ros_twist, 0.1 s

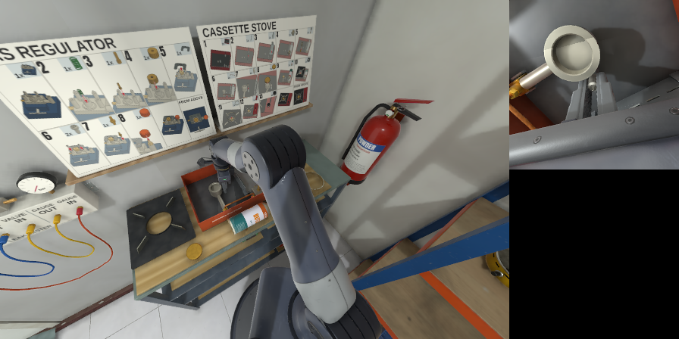R 435 410 875, -3 7 -100, 88 47 1, 10. Base. Camera 17 172 1497, 65 15 -75, 23 -97 0

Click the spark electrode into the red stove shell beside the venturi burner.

twist: {linear: {x: -0.001, y: -0.001, z: -0.030}, angular: {x: 0.00, y: 0.00, z: 0.00}}
gripper: {position: 0.000}
cmd_vel: {linear: {x: 0.000, y: 0.000}, angular: {z: 0.00}}
